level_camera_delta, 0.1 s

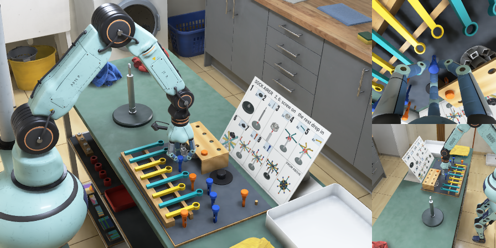R -20 1078 1377, -1 100 0, 70 0 71, 20, tips 0 -18 148, 15 9 148, -16 9 148. Base. Camera 1158, 0 56 83, 100 0 0

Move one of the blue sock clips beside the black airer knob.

R500500500500500500483t500510494i486492491m514492491 B500500500
